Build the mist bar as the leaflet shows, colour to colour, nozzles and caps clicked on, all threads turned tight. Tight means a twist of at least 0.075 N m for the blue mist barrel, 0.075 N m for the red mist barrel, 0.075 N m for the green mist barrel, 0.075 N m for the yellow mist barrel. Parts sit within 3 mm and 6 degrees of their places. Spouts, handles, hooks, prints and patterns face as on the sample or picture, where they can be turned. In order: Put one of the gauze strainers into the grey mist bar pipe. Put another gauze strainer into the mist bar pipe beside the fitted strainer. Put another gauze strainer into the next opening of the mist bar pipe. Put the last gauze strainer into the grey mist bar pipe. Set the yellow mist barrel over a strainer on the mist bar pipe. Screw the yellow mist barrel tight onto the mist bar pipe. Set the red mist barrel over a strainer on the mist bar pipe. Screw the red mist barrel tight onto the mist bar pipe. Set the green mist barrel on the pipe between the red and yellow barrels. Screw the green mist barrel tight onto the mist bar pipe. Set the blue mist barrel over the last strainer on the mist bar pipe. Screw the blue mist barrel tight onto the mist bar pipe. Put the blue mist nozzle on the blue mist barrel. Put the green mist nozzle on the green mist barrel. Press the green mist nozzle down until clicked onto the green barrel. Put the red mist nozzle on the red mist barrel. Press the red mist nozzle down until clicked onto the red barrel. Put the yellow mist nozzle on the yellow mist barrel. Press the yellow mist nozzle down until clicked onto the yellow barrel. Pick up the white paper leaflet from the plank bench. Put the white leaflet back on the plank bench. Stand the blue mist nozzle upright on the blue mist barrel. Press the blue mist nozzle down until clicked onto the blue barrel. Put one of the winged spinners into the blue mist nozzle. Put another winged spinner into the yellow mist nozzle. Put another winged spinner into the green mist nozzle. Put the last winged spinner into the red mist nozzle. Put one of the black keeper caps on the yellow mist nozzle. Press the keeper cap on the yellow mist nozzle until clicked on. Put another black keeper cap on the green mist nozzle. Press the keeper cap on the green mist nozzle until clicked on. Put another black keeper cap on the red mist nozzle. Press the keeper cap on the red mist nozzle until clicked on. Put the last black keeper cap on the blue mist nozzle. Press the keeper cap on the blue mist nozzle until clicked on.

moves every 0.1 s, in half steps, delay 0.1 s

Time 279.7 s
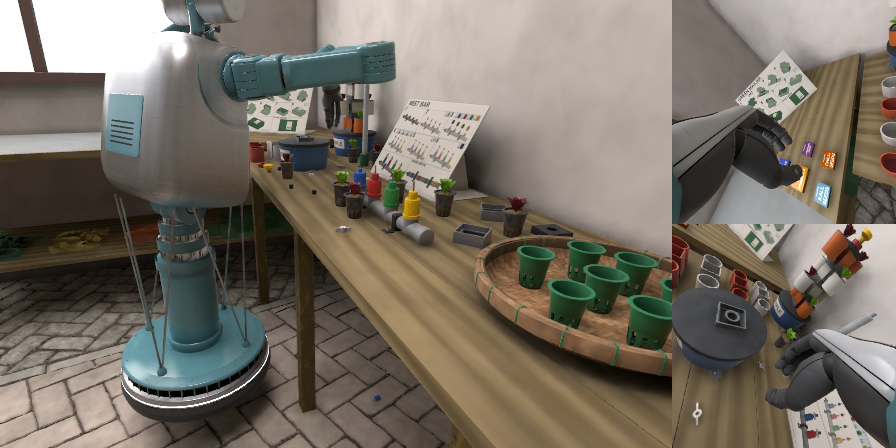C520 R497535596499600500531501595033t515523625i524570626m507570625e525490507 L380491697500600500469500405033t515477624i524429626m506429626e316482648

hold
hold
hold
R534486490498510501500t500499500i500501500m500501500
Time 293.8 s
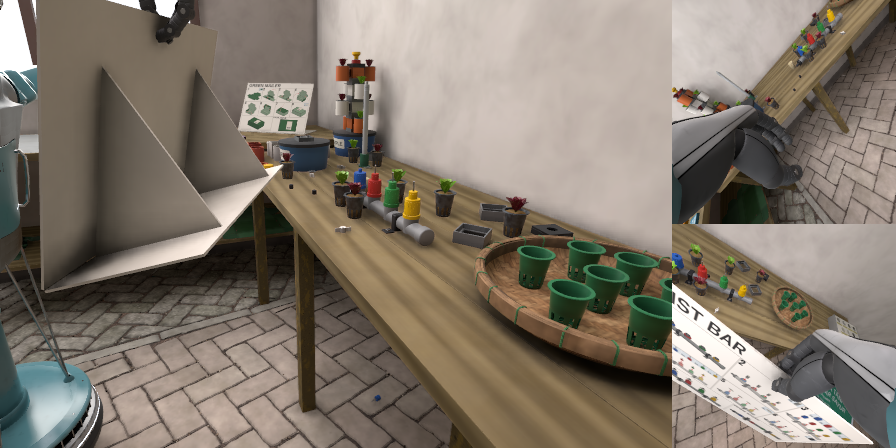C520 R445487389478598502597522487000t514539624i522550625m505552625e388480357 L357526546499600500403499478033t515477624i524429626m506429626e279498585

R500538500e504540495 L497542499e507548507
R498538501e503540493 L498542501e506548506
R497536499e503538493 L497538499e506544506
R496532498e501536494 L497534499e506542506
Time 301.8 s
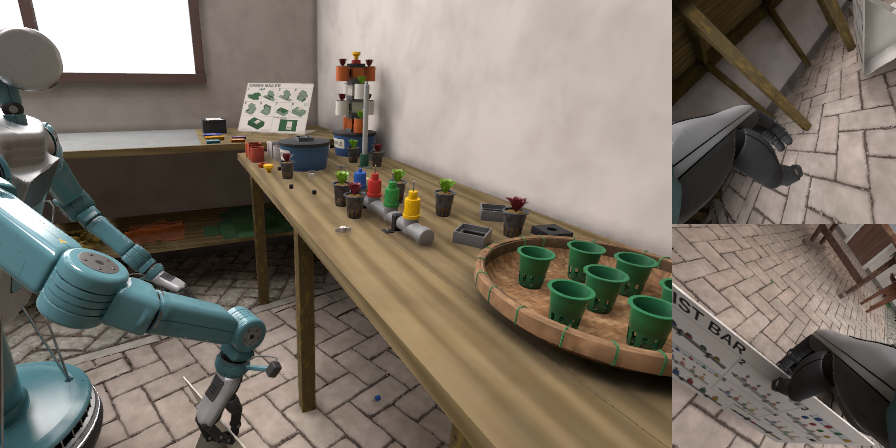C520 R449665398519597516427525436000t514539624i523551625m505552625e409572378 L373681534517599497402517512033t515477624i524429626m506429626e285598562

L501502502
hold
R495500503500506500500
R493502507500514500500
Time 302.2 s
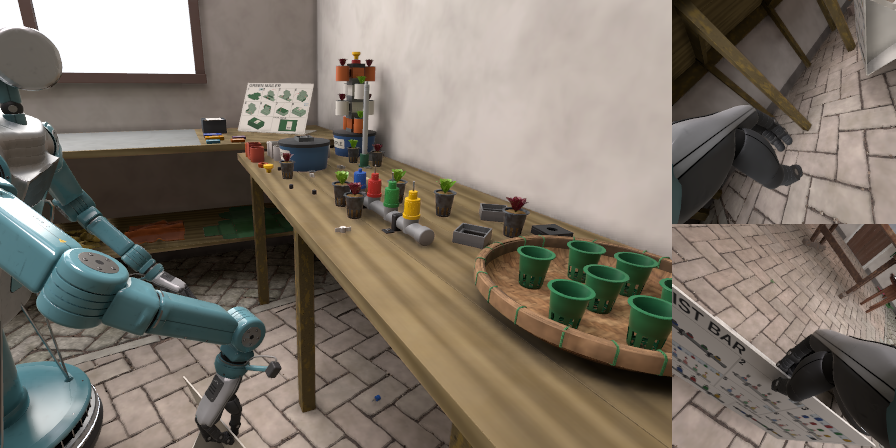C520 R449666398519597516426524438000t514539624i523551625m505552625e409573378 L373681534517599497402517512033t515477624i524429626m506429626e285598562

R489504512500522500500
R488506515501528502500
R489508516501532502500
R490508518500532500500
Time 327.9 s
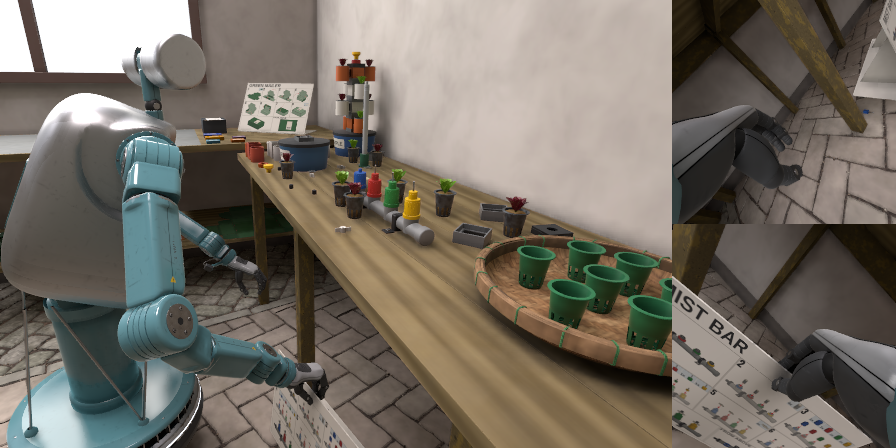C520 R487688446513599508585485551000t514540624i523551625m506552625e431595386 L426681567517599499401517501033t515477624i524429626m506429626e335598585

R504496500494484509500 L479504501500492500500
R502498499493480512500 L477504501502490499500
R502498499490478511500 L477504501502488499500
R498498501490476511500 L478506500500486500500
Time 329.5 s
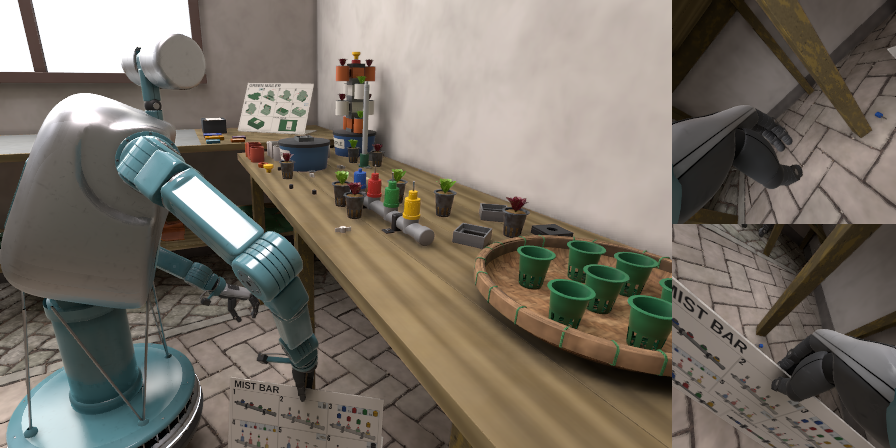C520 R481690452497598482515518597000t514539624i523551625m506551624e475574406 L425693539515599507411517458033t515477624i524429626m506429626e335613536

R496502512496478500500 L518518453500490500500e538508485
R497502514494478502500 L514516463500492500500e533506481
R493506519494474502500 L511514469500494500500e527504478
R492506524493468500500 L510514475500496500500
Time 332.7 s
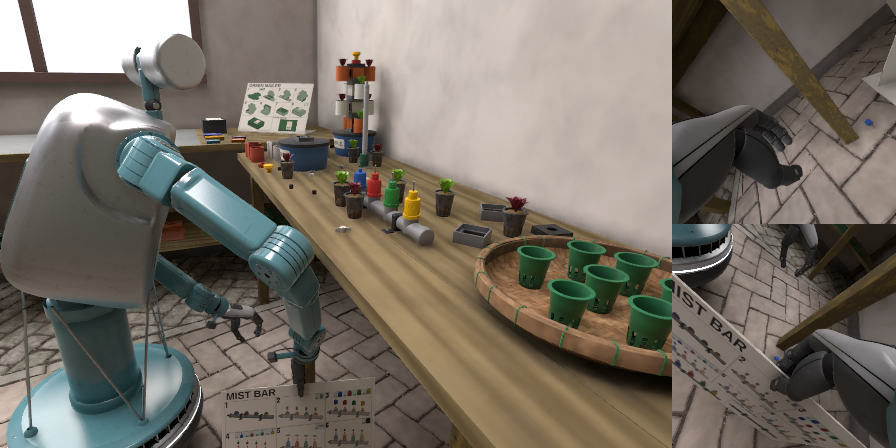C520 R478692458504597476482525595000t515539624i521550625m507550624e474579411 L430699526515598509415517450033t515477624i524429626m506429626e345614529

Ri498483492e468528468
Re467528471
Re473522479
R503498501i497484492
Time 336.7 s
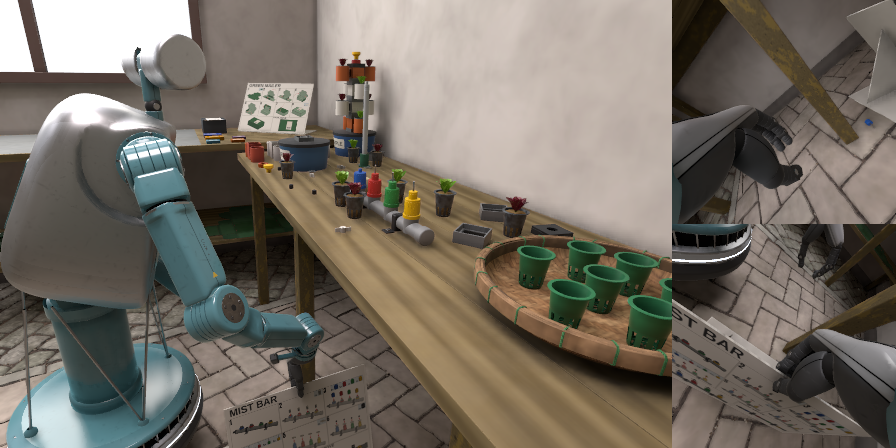C520 R477699464510596472469529590000t512539624i521550625m505552625e445605412 L430699526515598509415517450033t515477624i524429626m506429626e345614529

R500500500i498484493m500486492
Ri498483492
R501500497
R501502494i497487494m498484490
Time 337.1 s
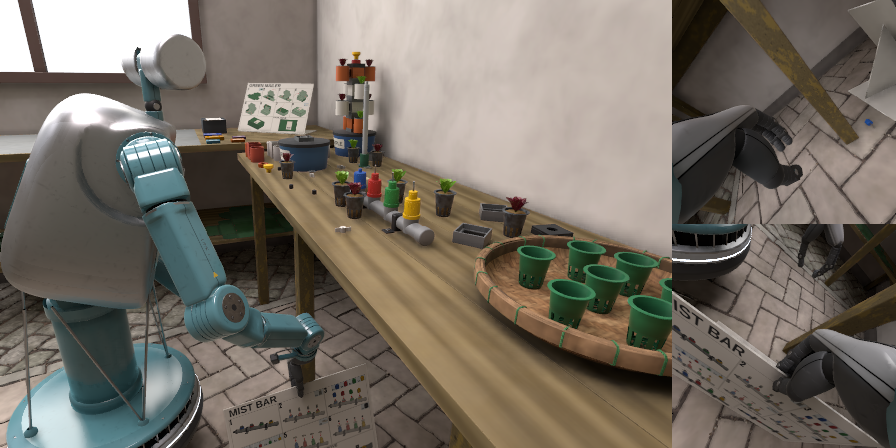C520 R477699464510596472469529590000t513539624i523550625m507552625e445605412 L430699526515598509415517450033t515477624i524429626m506429626e345614529

R503504493i497489495m498483490
R502504496t505531484i497491496m498482489
R502504496i496493496
R501504494t506531484i496492496m499484490
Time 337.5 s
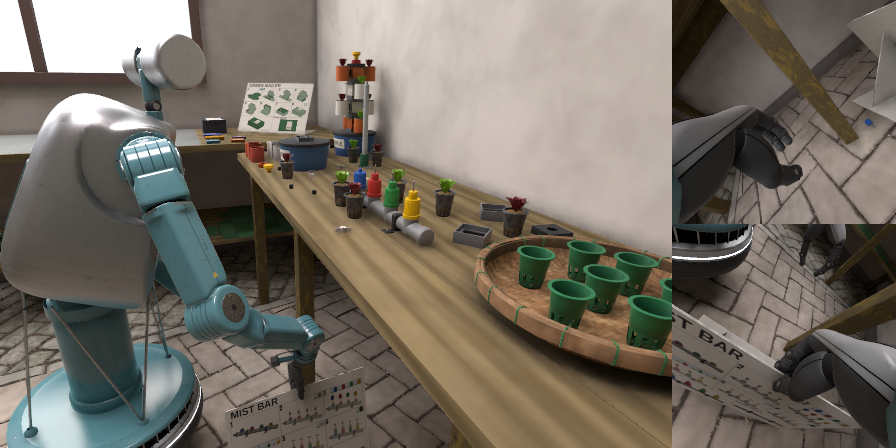C520 R477700463510596472469529590000t512539624i525549625m506552625e445605413 L430699526515598509415517450033t515477624i524429626m506429626e345614529

R501504497i496490496
R502502499t506530485i496487494m500485491
R500500500
R500500500
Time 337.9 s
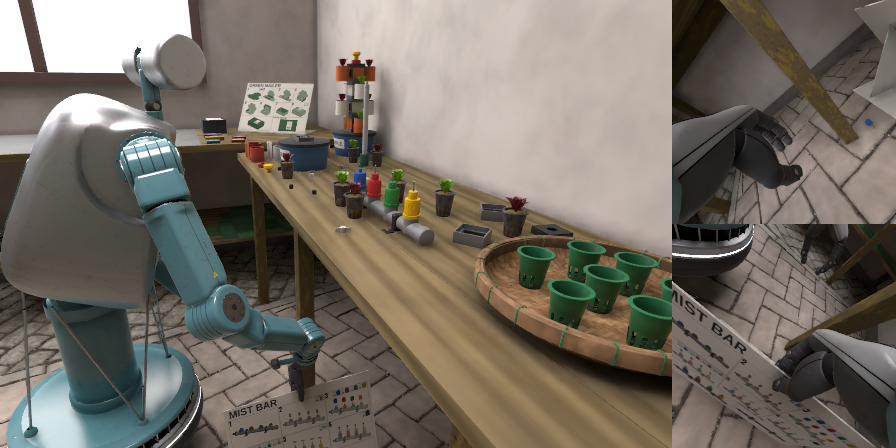C520 R477701462510596472469529590000t513540623i525551625m505552625e445605413 L430699526515598509415517450033t515477624i524429626m506429626e345614529

R500502500i495489495m501486492
hold
hold
Rt507530484i496486493m502488493
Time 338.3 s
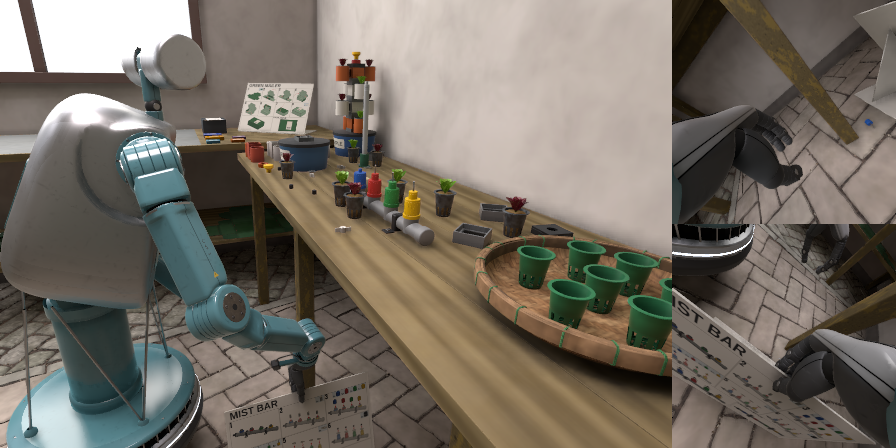C520 R477702462510596472469529590000t512539623i524551625m503552625e445606413 L430699526515598509415517450033t515477624i524429626m506429626e345614529

R498500501
Rt507530485i495487494m501487493
Ri494492496m500485491
Ri494491496m498481489
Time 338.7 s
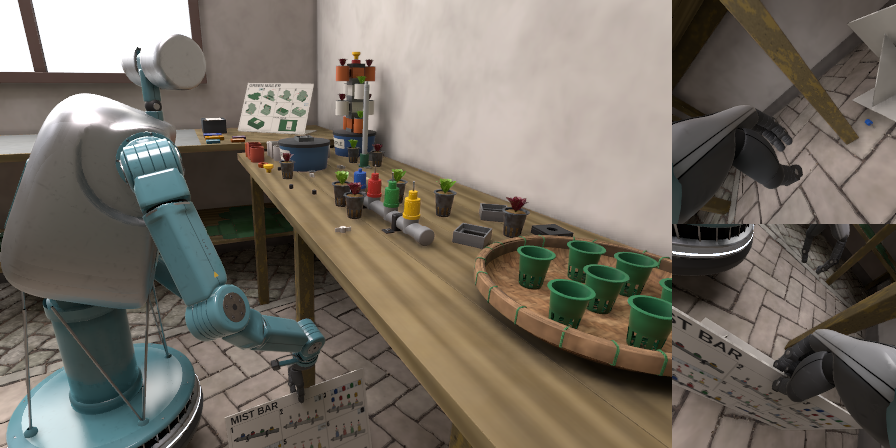C520 R477702462510596472469529590000t513540623i526549624m507553625e445606413 L430699526515598509415517450033t515477624i524429626m506429626e345614529

Ri495488495m496480487
Rt507530485i496486494m498482489
Ri496484492m499485491
hold
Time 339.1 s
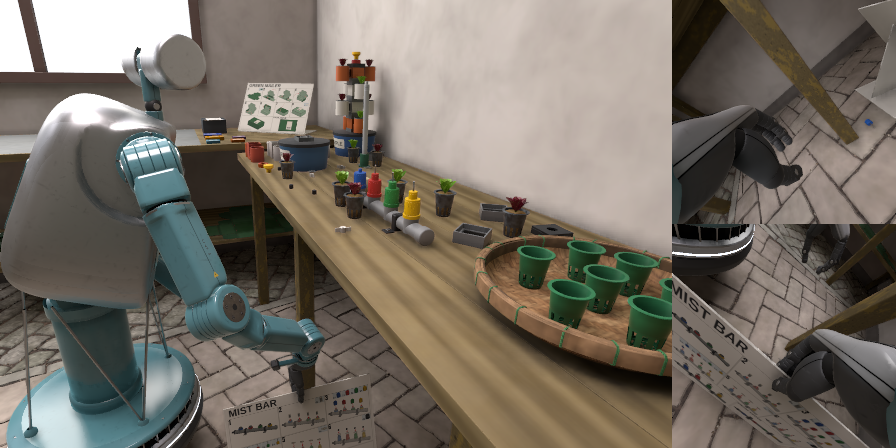C520 R477702462510596472469529590000t515539624i526551626m506551624e445606413 L430699526515598509415517450033t515477624i524429626m506429626e345614529

R500498500t505531484i494488494m498485491
R499498503498498501500i494490495m498483490
R499500503
R497502507i495488494
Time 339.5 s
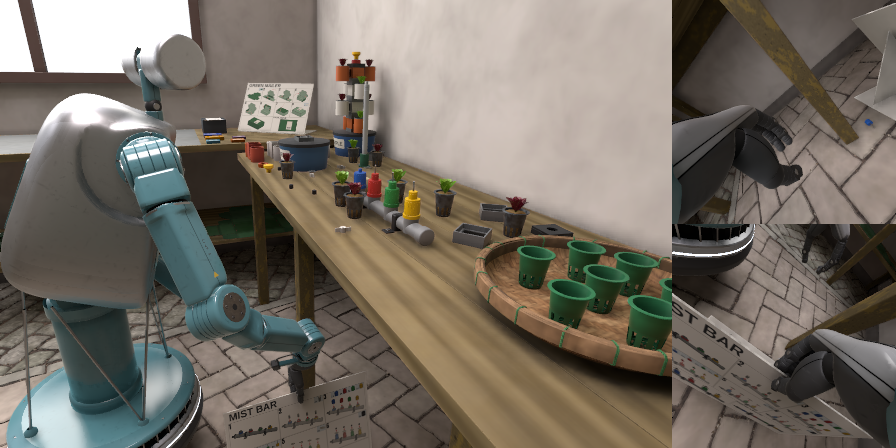C520 R477702462510595472469530590000t515539624i526550625m507551625e445606414 L430699526515598509415517450033t515477624i524429626m506429626e345614529

R496504509i495484493m499485491
R496506512497500499500
R494506513496498498500i494486494m499487492
R494506516496498498500
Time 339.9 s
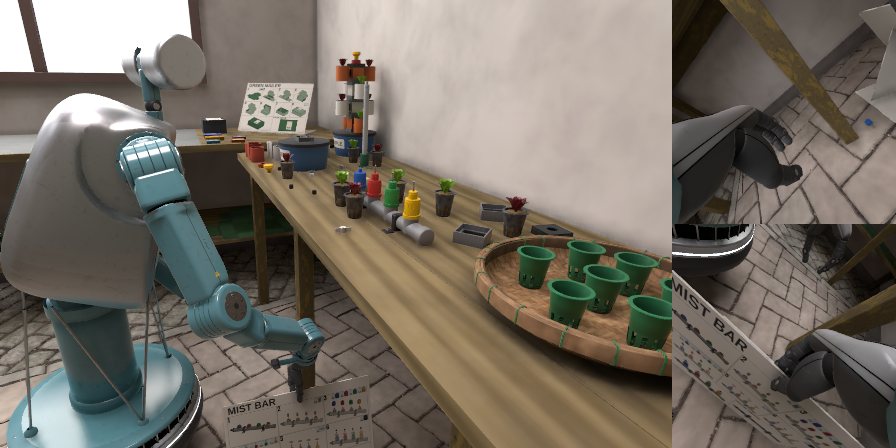C520 R476703464510595471468531590000t516539624i527550625m506550624e445607417 L430699526515598509415517450033t515477624i524429626m506429626e345614529

R493508519496500498500i493488494m498486491
R493510519496500498500m498485490
R493510519494500499500
R493510519494500499500t505531484i493486493m498485491
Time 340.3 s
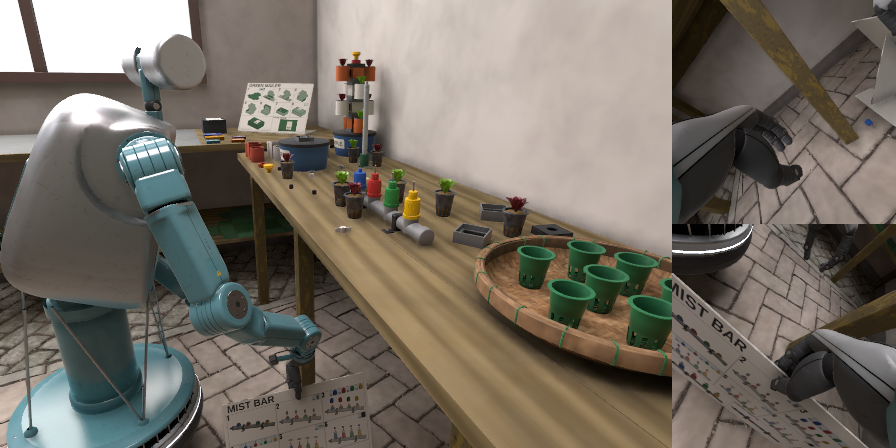C520 R475705469512594468469534589000t515539624i526551625m506551624e445608421 L430699526515598509415517450033t515477624i524429626m506429626e345614529

R492510517t506531484m500487492
R494510513496500498500i496483491
R495508510i500479489
R496508509497500499500i499480490m501488493
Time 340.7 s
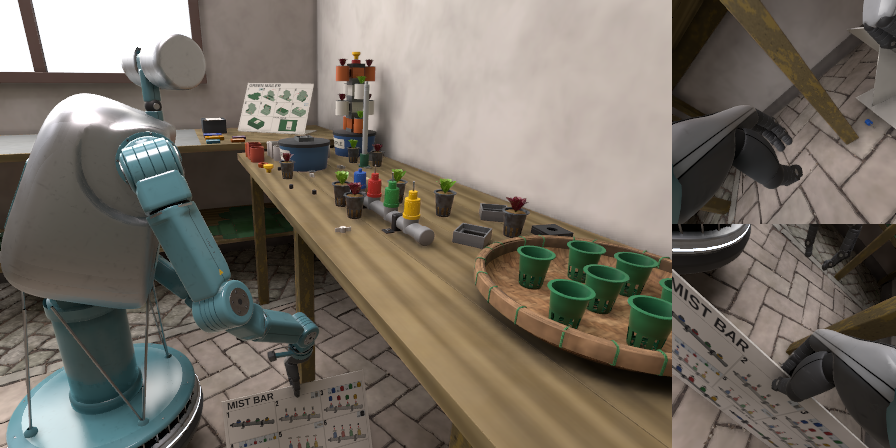C520 R474706472512593466469537588000t514540623i519551625m504551624e444609424 L430699526515598509415517450033t515477624i524429626m506429626e345614529

R496506505t504531484i496484492
R497504502
Ri495486493m500487492
Rt502531484i493488494
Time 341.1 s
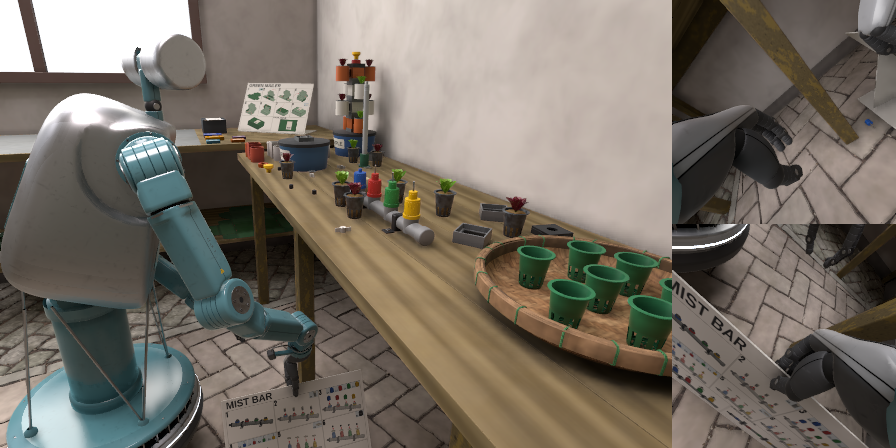C520 R473708473513593465469538587000t518539624i527550625m505551624e444609427 L430699526515598509415517450033t515477624i524429626m506429626e345614529

hold
Ri494486493m498485491
Rt502529485i496482491
hold
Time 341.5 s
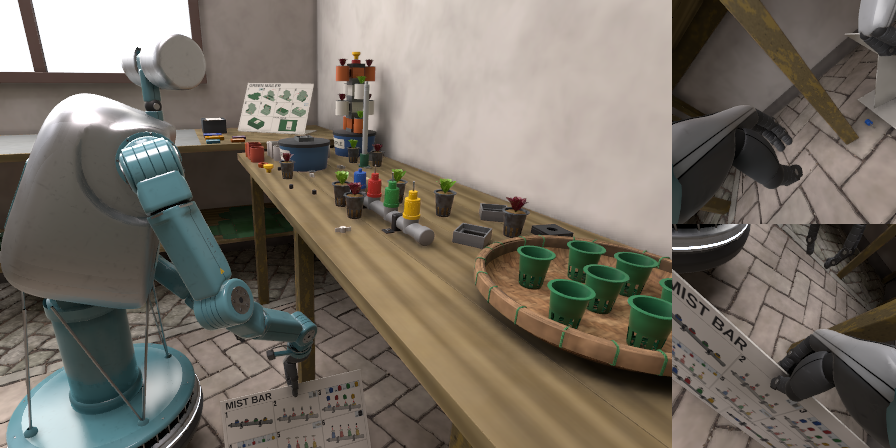C520 R473708473513593465469538587000t517540623i525551625m506551624e444609427 L430699526515598509415517450033t515477624i524429626m506429626e345614529

Ri494485493
hold
R499500503
R499502506
R498504508
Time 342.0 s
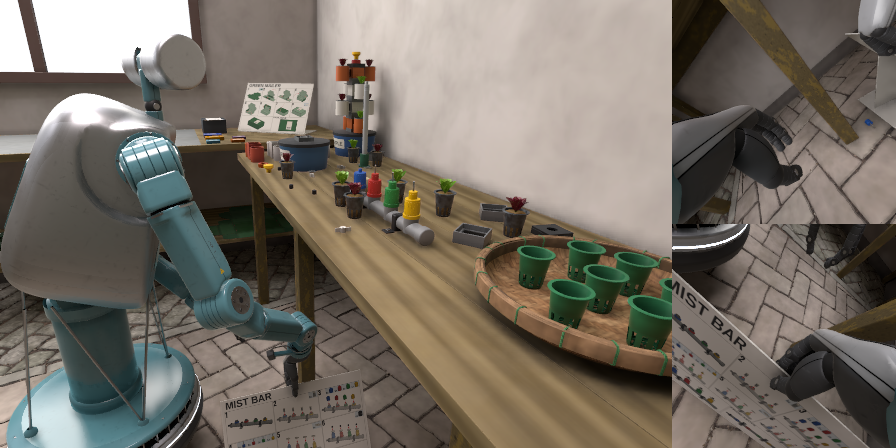C520 R473708473513593465469538587000t517540623i526551625m506551624e444609427 L430699526515598509415517450033t515477624i524429626m506429626e345614529

R498504511497498499500
R499504513
R497504514
R498502511499498498500
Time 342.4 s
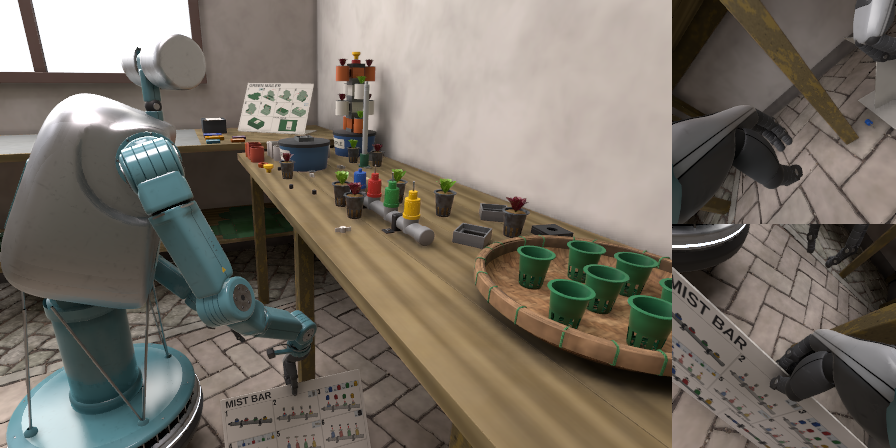C520 R472709476513592463468539586000t518540623i526551625m506551624e444609430 L430699526515598509415517450033t515477624i524429626m506429626e345614529

R498500508t500530485m499486492
hold
hold
hold
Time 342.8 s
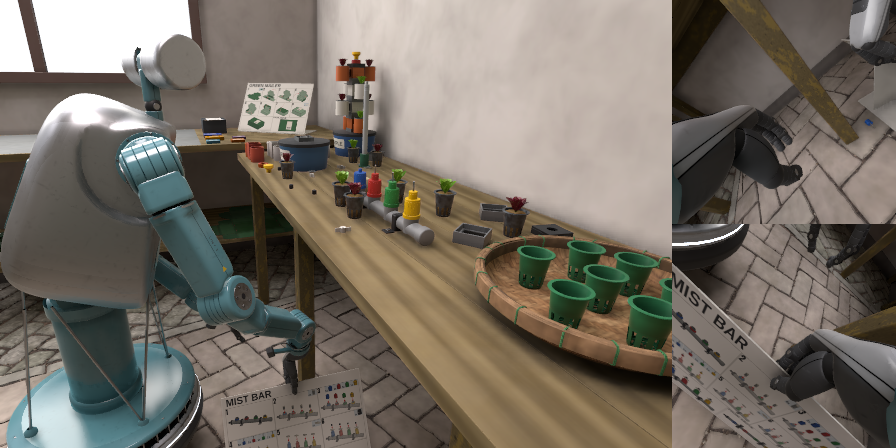C520 R472709477514592463468540586000t517540624i526551625m504551625e444610431 L430699526515598509415517450033t515477624i524429626m506429626e345614529

Rm501487493
R500500500
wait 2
R500500500
hold
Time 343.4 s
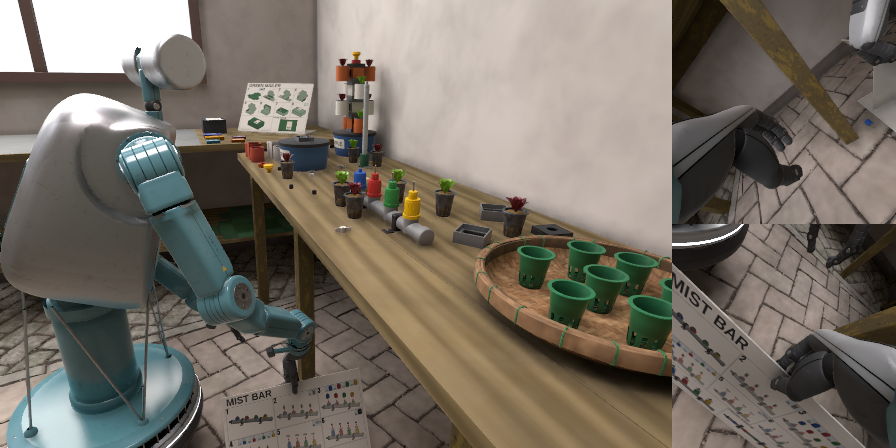C520 R472709477514592463468540586000t516540624i526551625m503551625e444610431 L430699526515598509415517450033t515477624i524429626m506429626e345614529

R499500503
R498500504500498500500t500530485i493484492m502488493
R499500506
R499500506501498502500t499530485m500487492
R499500506i491486493m496486491
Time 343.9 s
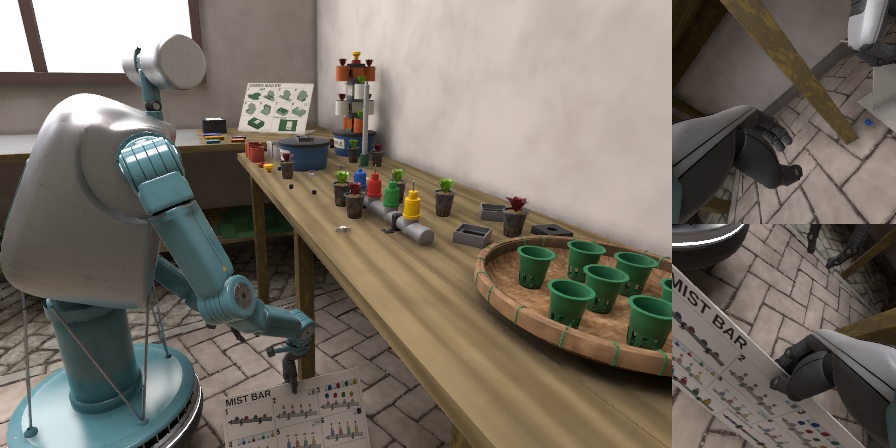C520 R472709478515592463467540586000t518539624i528550625m509551625e444610432 L430699526515598509415517450033t515477624i524429626m506429626e345614529

R499498506500498500500
Rm498487492
R499498503500498500500
hold
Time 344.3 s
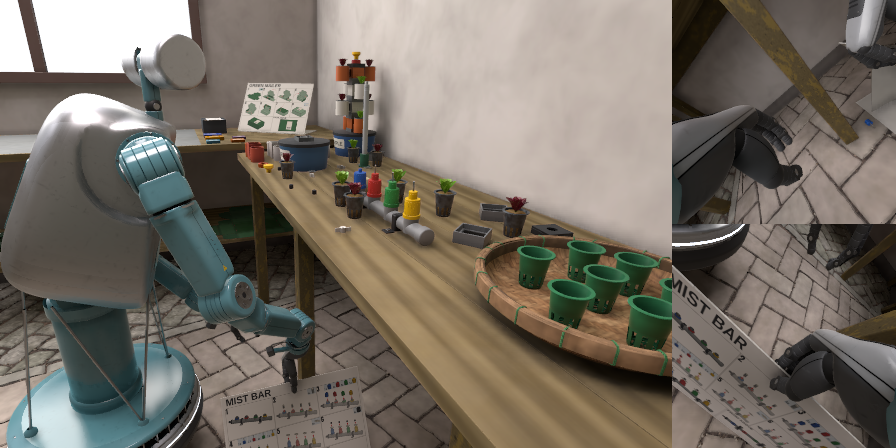C520 R472709479515592464466539586000t517539624i528551625m507551624e444610433 L430699526515598509415517450033t515477624i524429626m506429626e345614529

hold
Ri492484492
hold
Ri493482491
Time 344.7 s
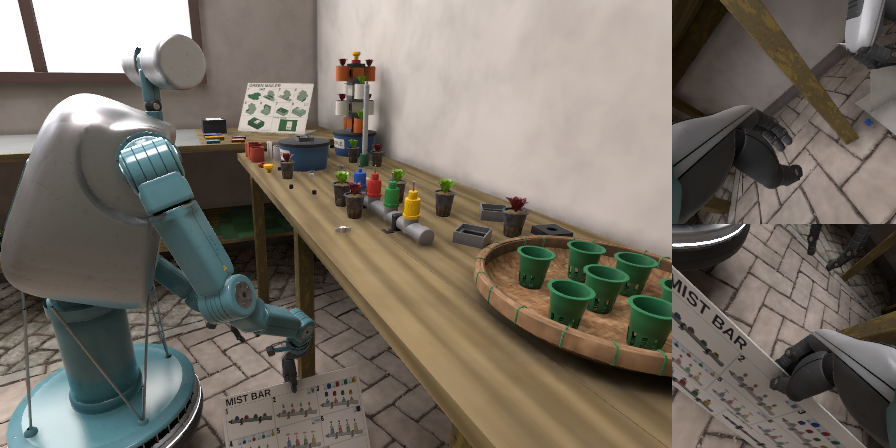C520 R471709479515592464466539585000t516540624i523551625m508551625e444610433 L430699526515598509415517450033t515477624i524429626m506429626e345614529

Ri497480490
hold
R500500500t501530485i495482491
hold
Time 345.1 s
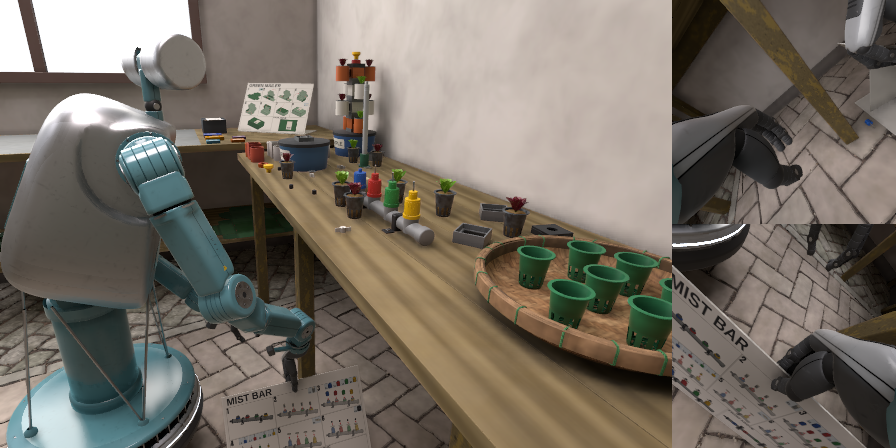C520 R471709479515592464466539585000t515539624i524551625m508551624e444610433 L430699526515598509415517450033t515477624i524429626m506429626e345614529

hold
R498500501498498501500
R498500504
R497500507500498500500
R498500508
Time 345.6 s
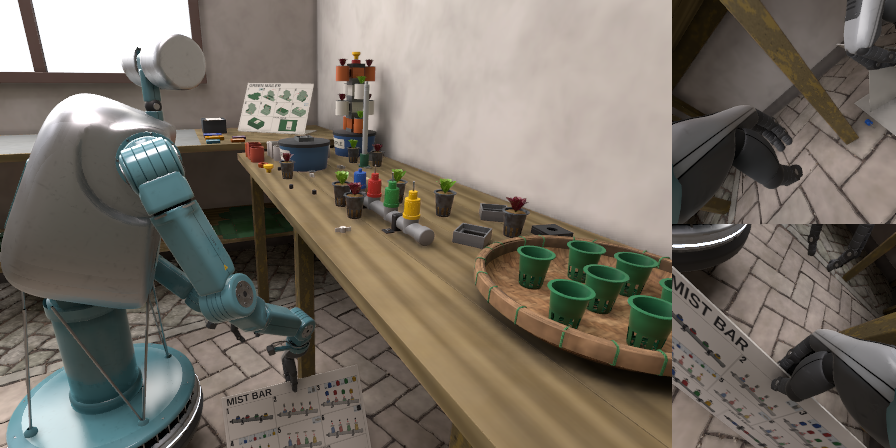C520 R471709480515592463465540585000t515539624i523551625m508551625e444610434 L430699526515598509415517450033t515477624i524429626m506429626e345614529

R496498509
R496498509
R495498510
R495498510t502530485m496486491
